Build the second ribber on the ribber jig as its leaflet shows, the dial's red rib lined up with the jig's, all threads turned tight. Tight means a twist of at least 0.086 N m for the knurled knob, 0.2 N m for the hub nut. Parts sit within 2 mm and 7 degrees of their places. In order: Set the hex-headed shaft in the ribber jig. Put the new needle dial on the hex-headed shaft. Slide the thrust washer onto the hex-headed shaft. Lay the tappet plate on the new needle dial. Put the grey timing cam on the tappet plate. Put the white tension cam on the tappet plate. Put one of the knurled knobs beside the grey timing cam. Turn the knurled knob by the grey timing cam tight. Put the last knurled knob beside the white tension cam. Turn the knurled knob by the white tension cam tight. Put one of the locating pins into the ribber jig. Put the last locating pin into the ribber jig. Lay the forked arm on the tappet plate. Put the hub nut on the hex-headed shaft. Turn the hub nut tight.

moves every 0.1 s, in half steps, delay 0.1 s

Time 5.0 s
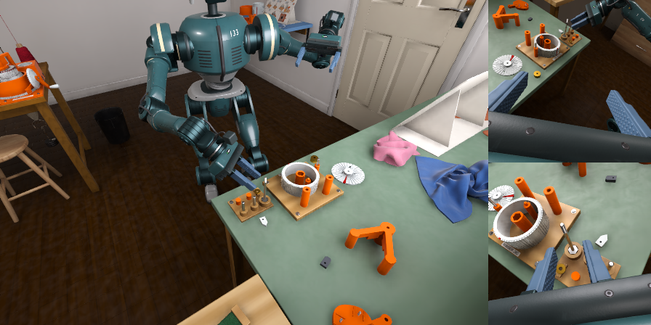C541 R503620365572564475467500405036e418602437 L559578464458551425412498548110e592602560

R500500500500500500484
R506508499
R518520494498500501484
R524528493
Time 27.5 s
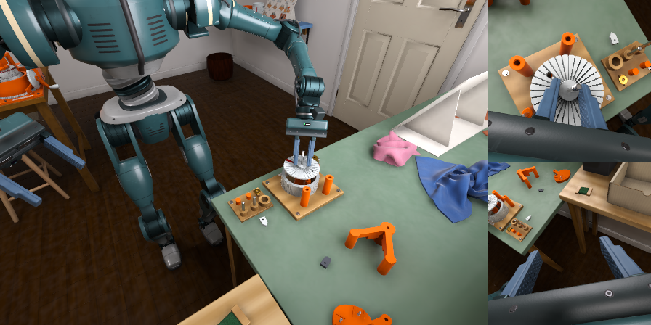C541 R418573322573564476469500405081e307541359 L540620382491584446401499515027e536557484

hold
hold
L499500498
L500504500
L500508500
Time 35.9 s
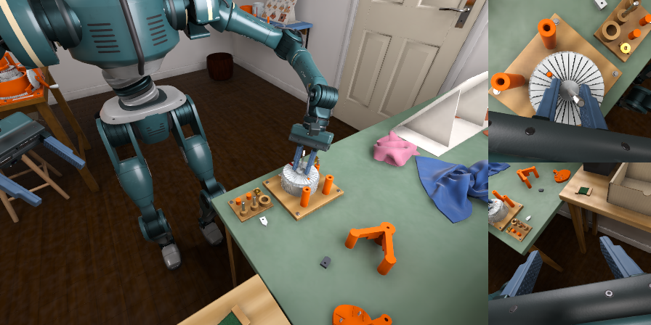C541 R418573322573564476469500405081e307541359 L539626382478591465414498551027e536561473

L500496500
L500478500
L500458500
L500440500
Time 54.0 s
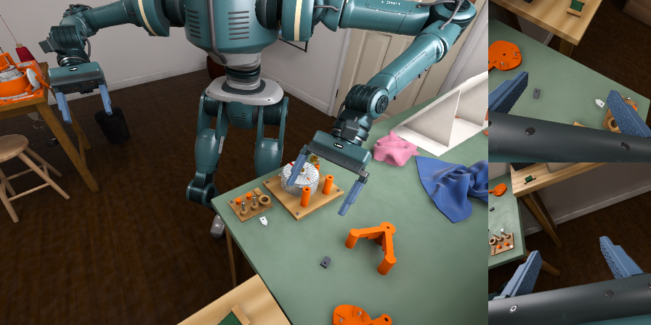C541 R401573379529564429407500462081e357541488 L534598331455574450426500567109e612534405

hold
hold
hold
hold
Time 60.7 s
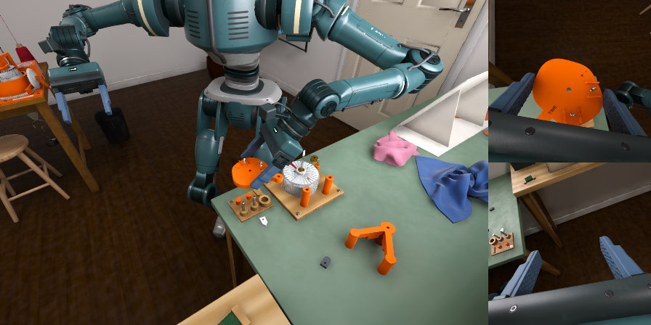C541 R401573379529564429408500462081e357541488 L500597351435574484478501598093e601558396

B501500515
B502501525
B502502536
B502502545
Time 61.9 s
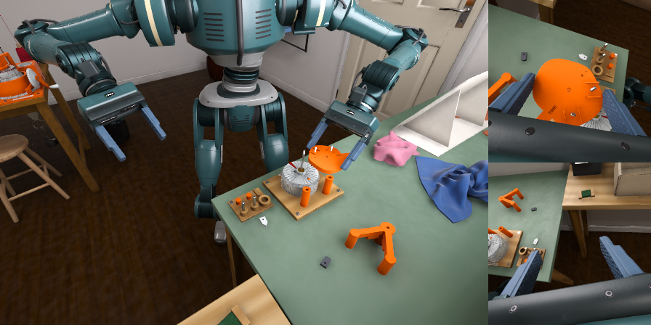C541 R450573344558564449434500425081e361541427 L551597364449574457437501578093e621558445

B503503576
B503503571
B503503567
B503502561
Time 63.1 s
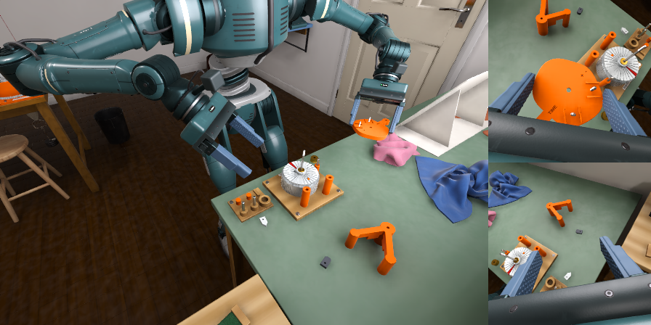C541 R502573335573564477470500405081e391541372 L587597393470574440411501546093e618558500

hold
L478502501
L450502501
L419504503
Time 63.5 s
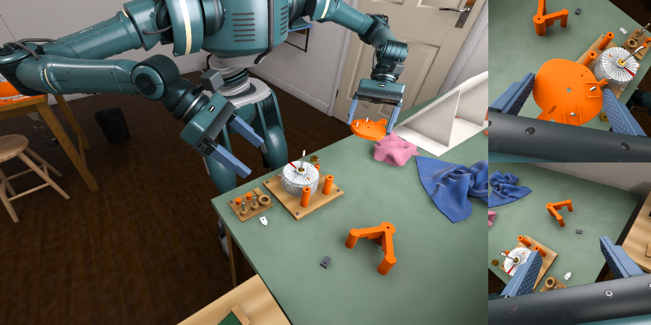C541 R502573335573564477470500405081e390541372 L584598393470574440411501546093e618558499

L399506505500502500500
L392508505498502501500
L396508504
L419504503
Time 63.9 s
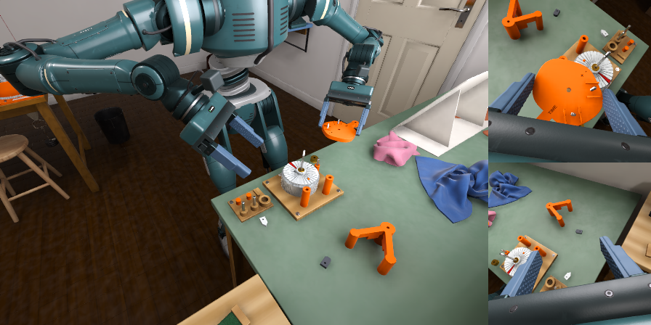C541 R502573335573564477470500405081e390541372 L562600394470574440412501547093e614569494

L445502501
L473502502
hold
hold
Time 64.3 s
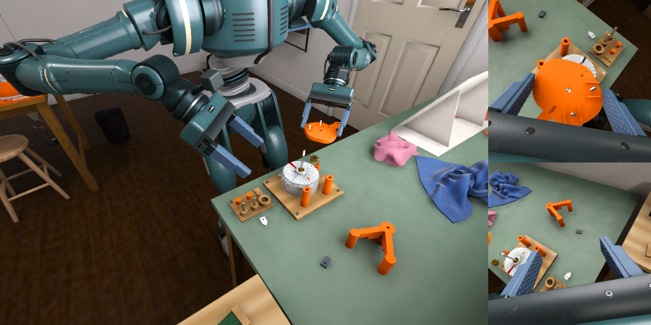C541 R502573335573564477470500405081e390541372 L552600394470574440412501547093e609577488

hold
L487502485
L470506469
L456508456
L450510448
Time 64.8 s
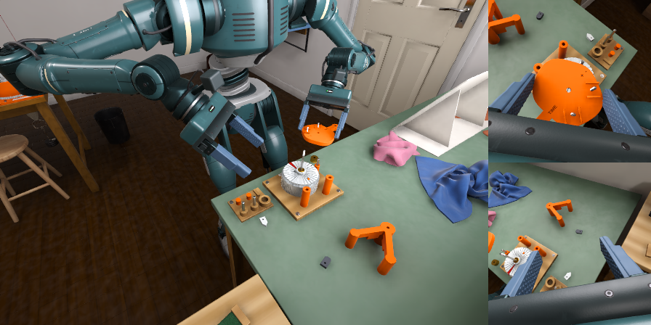C541 R502573335573564477470500405081e390541372 L550601392469574440412501547093e606581484

L456512456
L469512467
L484512484501500502500
L495510496
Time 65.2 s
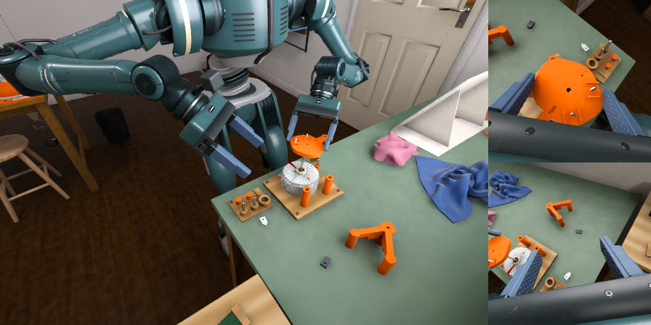C541 R502573335573564477470500405081e390541372 L540604382469574441412501547093e598588471

L500512500
L503512501
L501512502
L500510500
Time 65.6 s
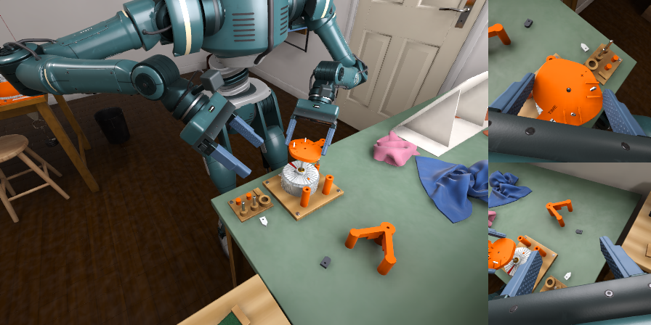C541 R502573335573564477470500405081e390541372 L540606381469575441412500547093e598589472

L500506500
hold
hold
hold
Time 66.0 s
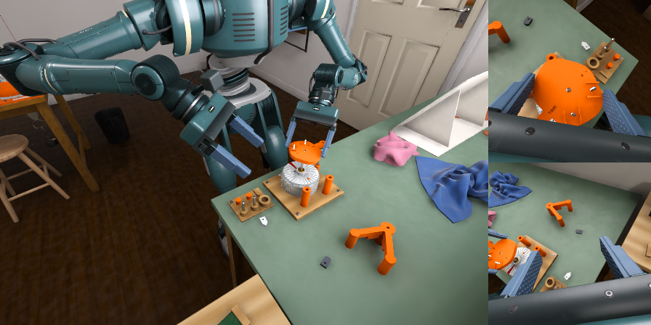C541 R502573335573564477470500405081e390541372 L540608381469575441412500547093e597589472

L500514500
L499528498
L500536500
L500538500
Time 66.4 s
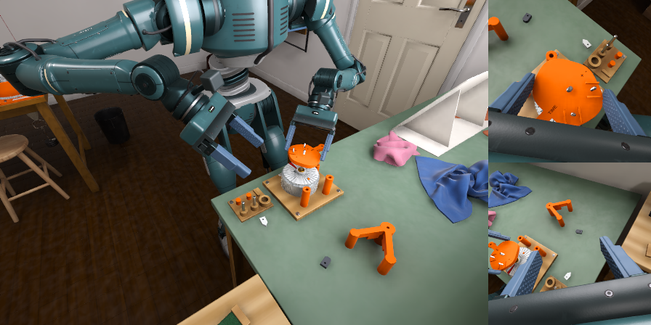C541 R502573335573564477470500405081e390541372 L539612381469575441412500547093e597590473

L500536500
L500528500
L500518500
hold
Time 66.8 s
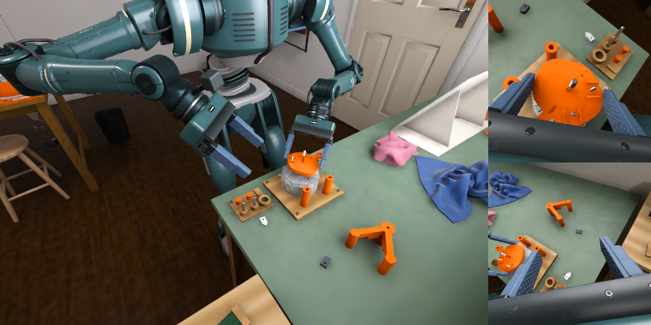C541 R502573335573564477470500405081e390541372 L540619381469575441412500547093e596591476

hold
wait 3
L499498498
hold
hold
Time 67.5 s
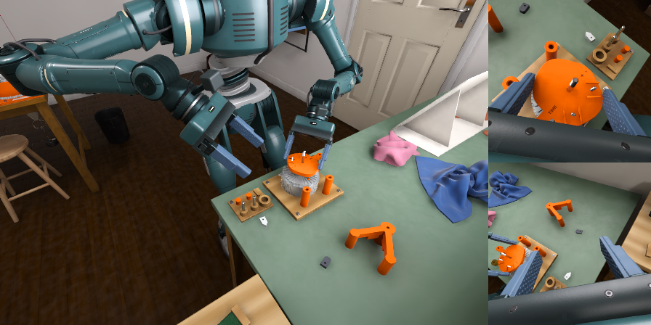C541 R502573335573564477470500405081e390541372 L539619381469575441412500547093e595591476

hold
L500502500
L499506503501500497500
L499510503
L498512501
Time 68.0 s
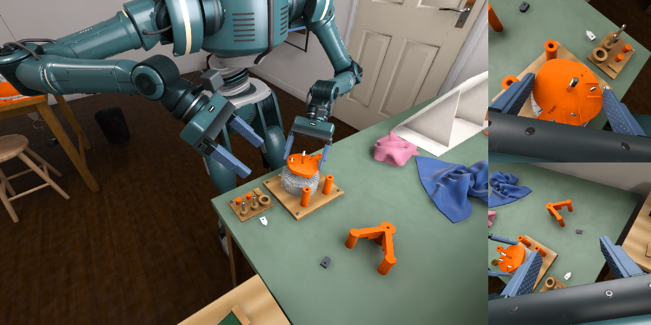C541 R502573335573564477470500405081e390541372 L539620381470575441412501547093e595591476

L500512500
L500510500
L500512500
L500510500
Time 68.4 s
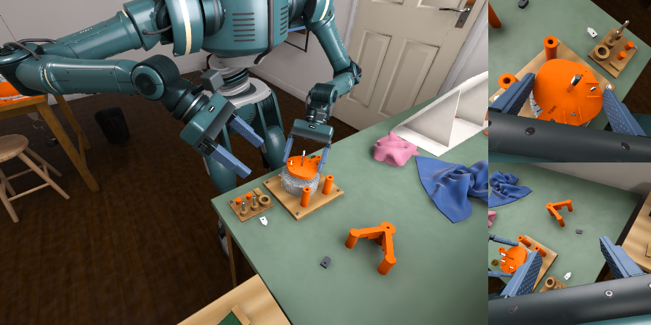C541 R502573335573564477470500405081e390541372 L539623381470575441412501547093e594591477

L500510500
L500512500
L500510500
hold
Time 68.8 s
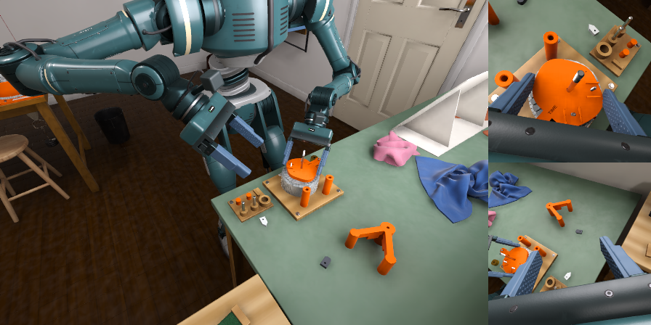C541 R502573335573564477470500405081e390541372 L539625382470575441412501547093e594592477

hold
hold
L500500500500500500517
hold
hold
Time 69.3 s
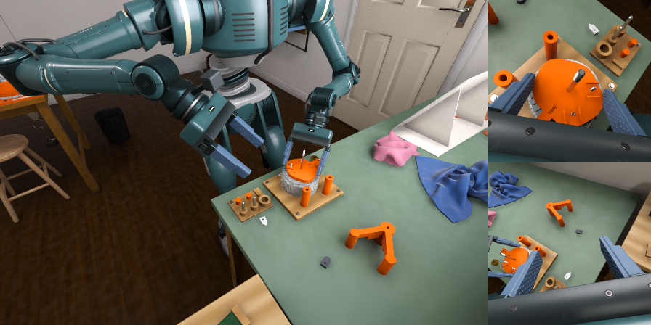C541 R502573335573564477470500405081e390541372 L539625381470575441412501547097e594592478

hold
R502502499500500500496 L500498500
R508514498500494504500 L504486507
R515526494503486510500 L509476516
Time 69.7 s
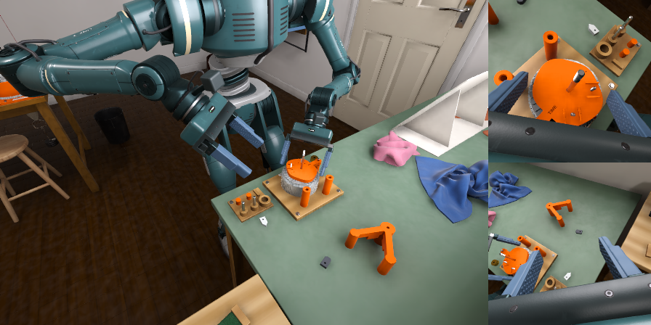C541 R502574335573565477470500405077e391542372 L539625382470575441412501547110e594592478

R529540490505478516495 L514464524
R543562487504468523500 L518452531e532474519
R555576482502460531494 L532444532498498501496
R558584480501456534500 L556440525498492501500
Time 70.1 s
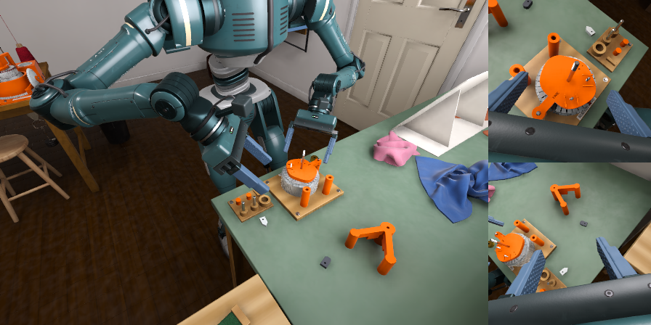C541 R509585332566575493489500401068e402558365 L543616387470575441412501547110e598588481

R559586478498454536494 L574440520498488504492
R556586477495454535500 L582440515496486505500
R555586475492456535494 L587440515493486504495
R554586474487456533500 L589440514494484501500
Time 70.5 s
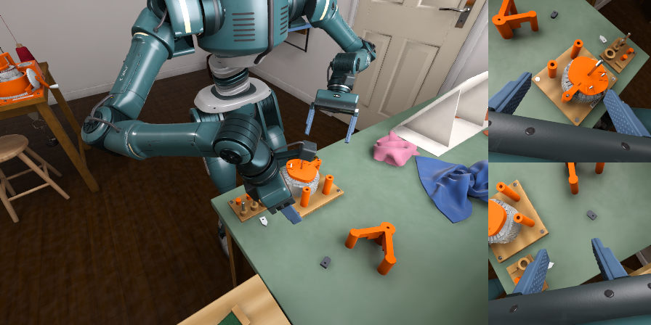C541 R522604327542590511524500403056e429568354 L559602391474572436408501538097e608577489

R555584471484456532493 L586442513495484503495
R555584468483456531500 L586442513495486503500
R554580469481458527495 L588442512495486503495
R549576469479462524500 L588442512494484501500
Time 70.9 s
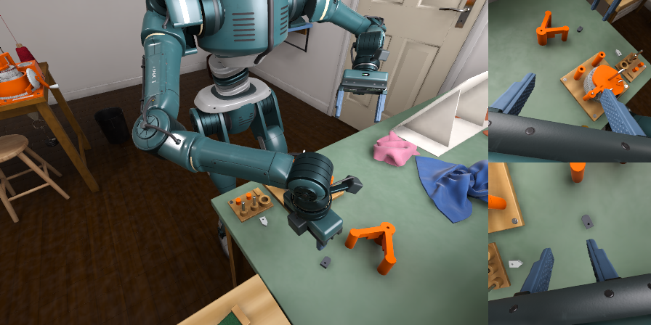C541 R534622321515598511555501416043e456568350 L578589394480569430404500527087e616560501

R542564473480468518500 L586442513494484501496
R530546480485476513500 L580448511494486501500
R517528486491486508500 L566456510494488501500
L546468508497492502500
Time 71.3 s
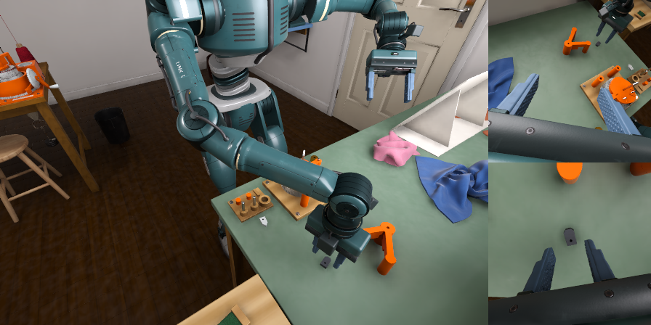C541 R542634316500600501572501431042e477566353 L596576397488565425401500517082e619540511

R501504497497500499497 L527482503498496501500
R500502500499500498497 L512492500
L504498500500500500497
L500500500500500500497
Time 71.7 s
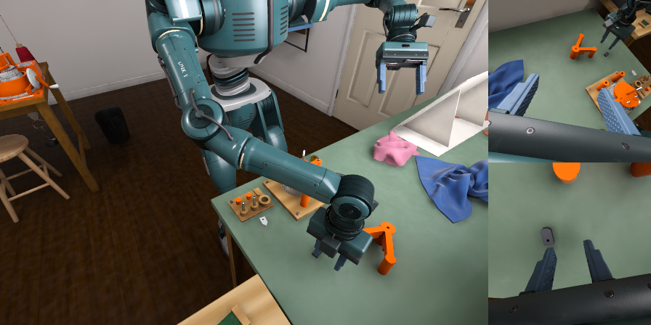C541 R542635316499600500573500432039e479565353 L601573398489564424401500514082e618530513

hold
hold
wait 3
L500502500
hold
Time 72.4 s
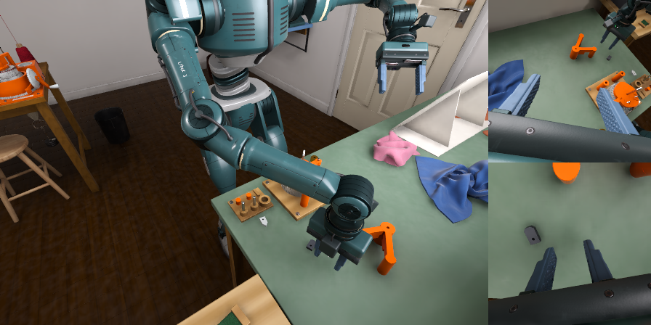C541 R542635316500600500573500432039e479565353 L601573398489564424401500514079e618530514

hold
hold
R492500514500498500500
R485500530500496500500
R479500544500492500500 L498500501
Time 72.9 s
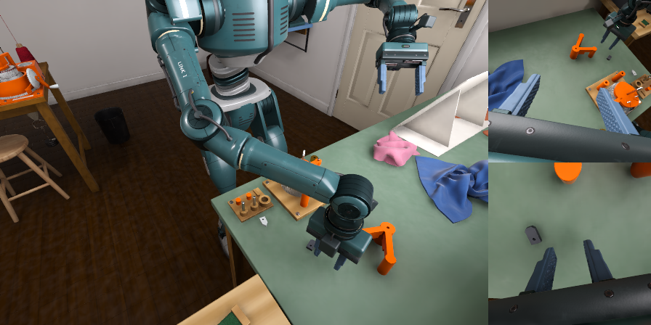C541 R542635317500600500573500432039e478566353 L602573398489564424401500514079e618531514

R476498551500490500500
R479498544500492500500e459520501
R486500531500494500500
R493500516
